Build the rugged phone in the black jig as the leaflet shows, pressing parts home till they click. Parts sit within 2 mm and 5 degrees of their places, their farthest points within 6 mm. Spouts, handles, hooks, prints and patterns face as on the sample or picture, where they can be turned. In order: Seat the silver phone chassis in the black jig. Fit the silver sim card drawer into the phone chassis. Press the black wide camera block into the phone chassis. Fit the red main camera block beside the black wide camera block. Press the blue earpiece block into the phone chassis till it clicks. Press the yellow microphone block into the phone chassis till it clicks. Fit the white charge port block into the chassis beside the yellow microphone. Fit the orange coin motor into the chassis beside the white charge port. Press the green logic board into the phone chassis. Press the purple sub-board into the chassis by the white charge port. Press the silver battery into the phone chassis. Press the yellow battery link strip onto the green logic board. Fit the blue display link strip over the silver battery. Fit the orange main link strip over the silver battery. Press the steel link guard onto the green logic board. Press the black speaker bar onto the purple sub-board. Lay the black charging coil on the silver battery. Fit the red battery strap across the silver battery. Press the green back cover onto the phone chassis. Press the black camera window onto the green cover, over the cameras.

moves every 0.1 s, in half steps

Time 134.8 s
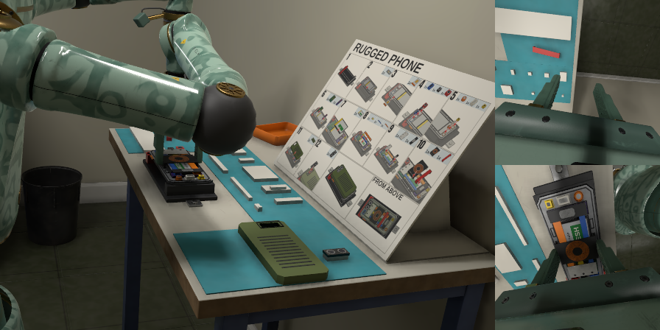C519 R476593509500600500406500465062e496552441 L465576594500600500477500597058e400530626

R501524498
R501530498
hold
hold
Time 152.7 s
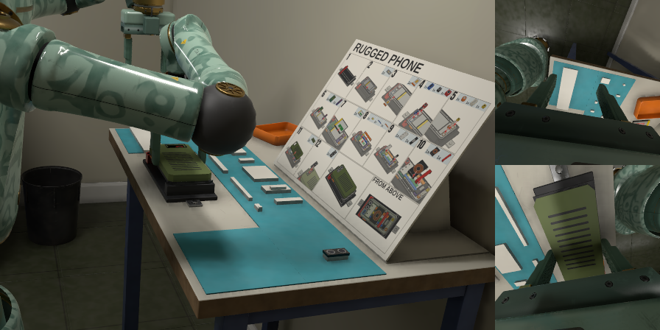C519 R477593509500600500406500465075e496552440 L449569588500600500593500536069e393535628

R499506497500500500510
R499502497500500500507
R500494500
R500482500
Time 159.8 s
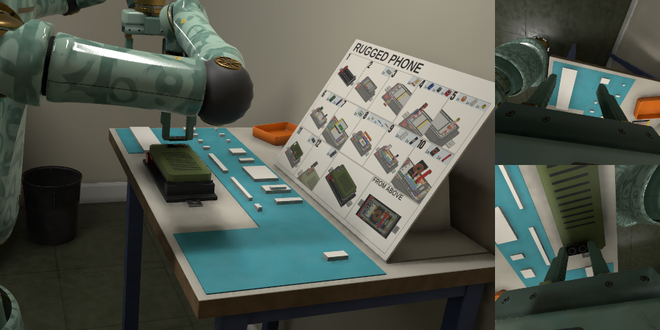C519 R473587525499600500406499465035e494546458 L450569588500600500593500536069e393535628

hold
hold
R500500500
hold
R500506500498500499500
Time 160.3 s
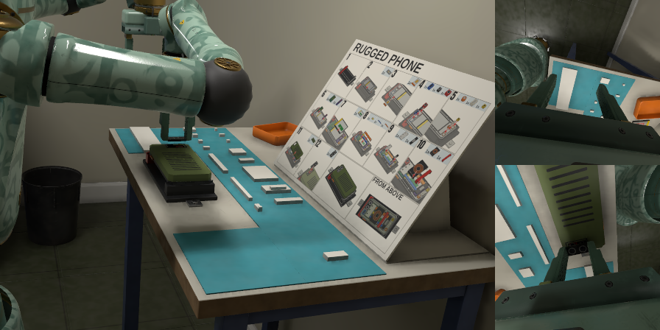C519 R473587526499600500406499465035e494547458 L450569588500600500593500536069e393535628

R500514500
R498514499498502499500
R499510497
R500510500500500500500
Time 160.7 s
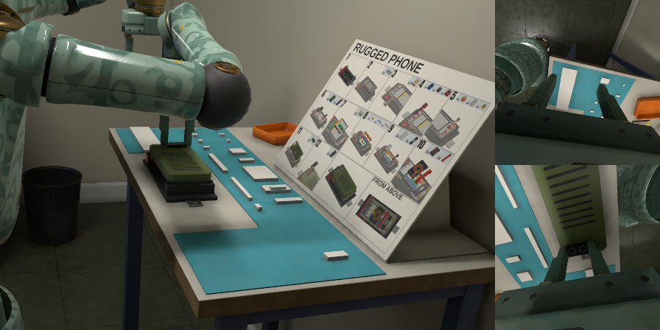C519 R473590526500600499406499466035e494548459 L450569588500600500593500536069e393535628

R500512500
R500516500
R500522500
R501526498
R501530498
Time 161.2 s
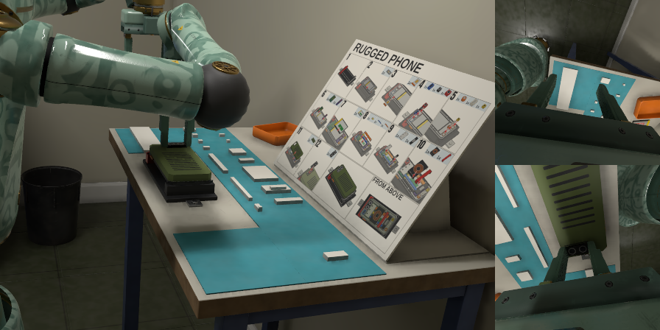C519 R473590526500600499406500466035e494548458 L449569588500600500593500536069e393535628

R501530498
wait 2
R500516500
R500506500497500501510
R500502500499500502507
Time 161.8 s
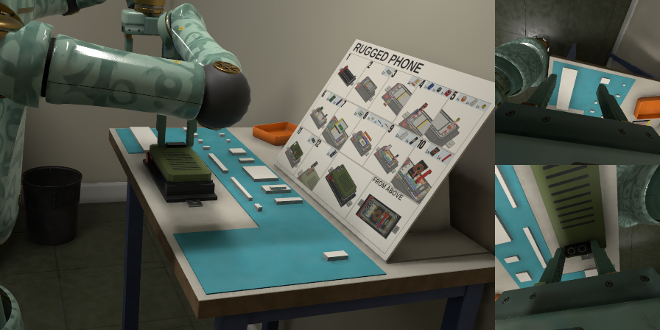C519 R473590526499600498406499466044e494548459 L450569588500600500593500536069e393535628

R501500498
R499490497
R498482499503500499500
R500484500
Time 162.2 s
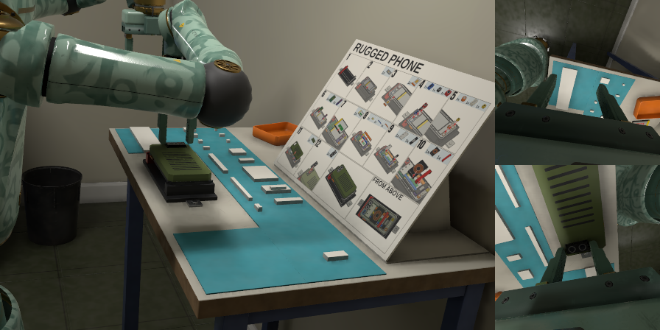C519 R473588526500600500406500466042e494548458 L450569588500600500593500536069e393535628

hold
hold
R498500499500500500460
R498500499500500500460
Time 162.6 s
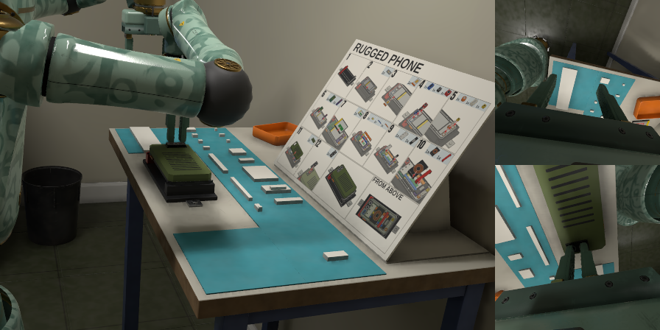C519 R473588526500600500406499466012e494547458 L450569588500600500593500536069e393535628

R498500499500500500488
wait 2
R500506500
R500510500
R500512500
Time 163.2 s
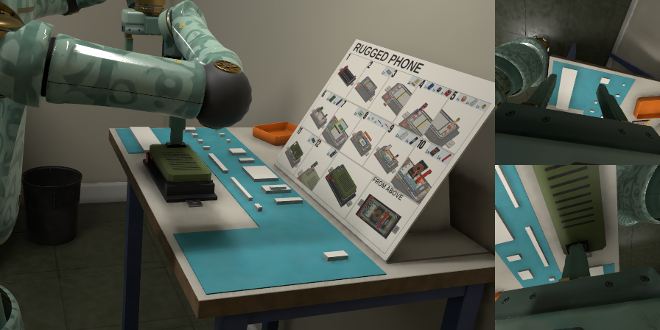C519 R473589526499600500406499466000e494548458 L450569588500600500593500536069e393535628

R498512499
R498518499
R498522499
R498528499
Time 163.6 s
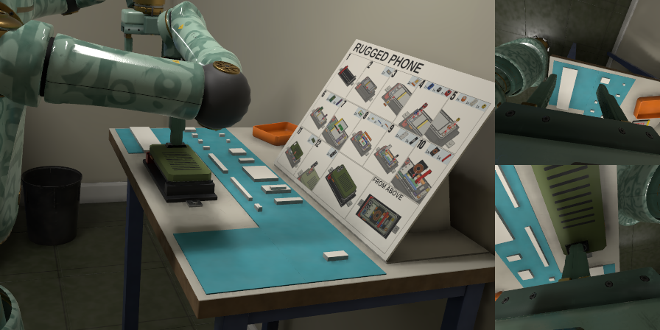C519 R473589526500600500406500466000e494548458 L449569588500600500593500536069e393535628

R500532500
hold
R499532497
hold
hold
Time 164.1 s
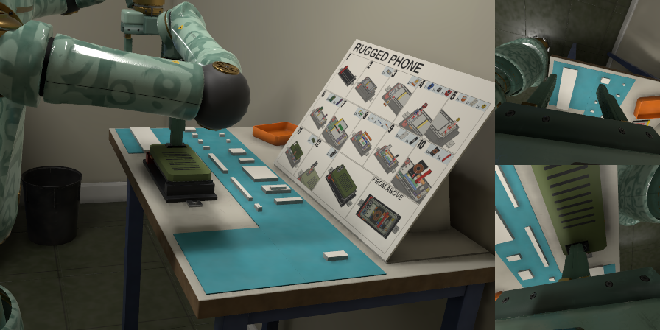C519 R473589526500600500406500466000e494548458 L449569588500600500593500536069e393535628

R498518499
R498504499
R498488499
R499470497
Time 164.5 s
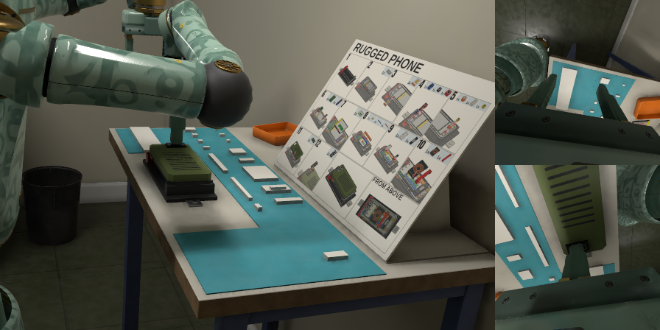C519 R473588526499600500406499466000e494548458 L450569588500600500593500536069e393535628

R500450489
R505442478500500500540
R509434460500500500540
R513428440500500500540
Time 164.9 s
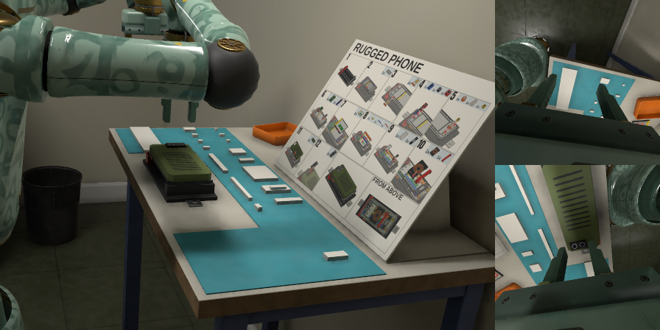C519 R475575519500600500406500465046e496540454 L450569588500600500593500536069e393535628

R515432426500500500523
R517440416
R519452412
R518462414
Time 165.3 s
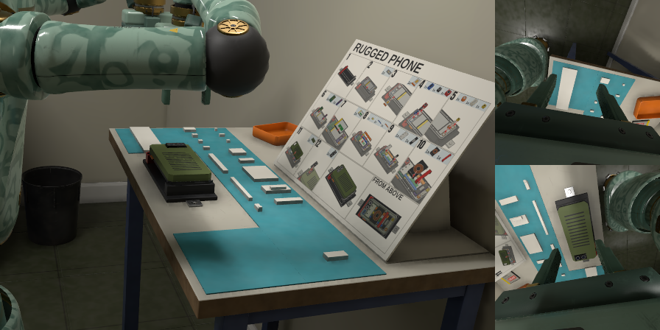C519 R479563502500600500406500465060e497531438 L450569588500600500593500536069e393535628

R514478434
R508490458e496502463
R504498480e498504484
R501500494
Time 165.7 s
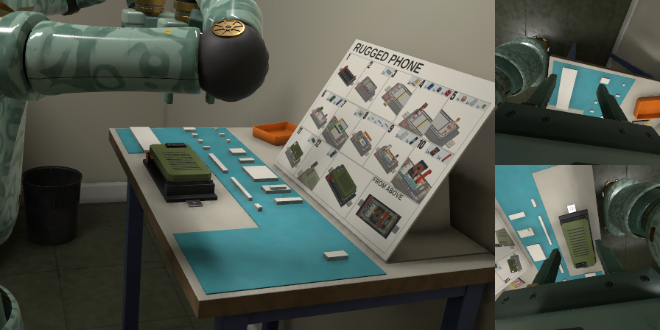C519 R481561494500600500406500465060e497530428 L450569588500600500593500536069e393535628

hold
hold
hold
hold
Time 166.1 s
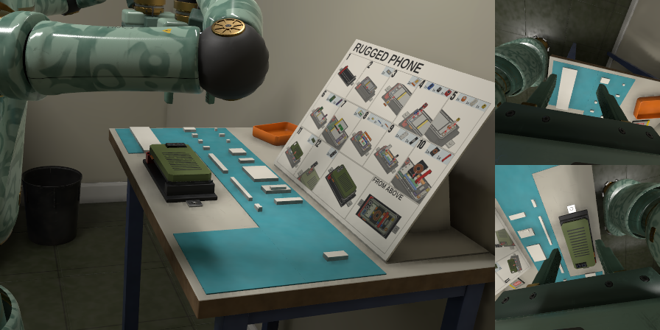C519 R481561494500600500406500466060e497530428 L450569588500600500593500536069e393535628

hold
hold
hold
hold
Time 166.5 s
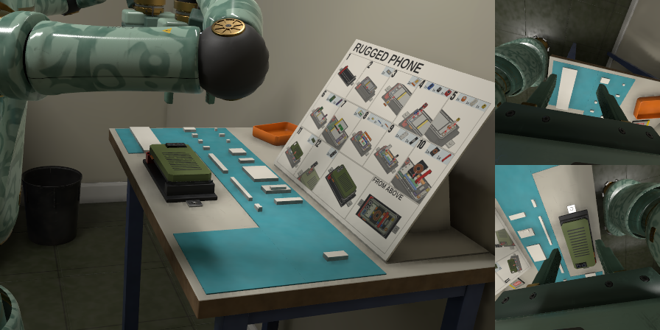C519 R481561494500600500406500466060e497530428 L450569588500600500593500536069e393535628

done
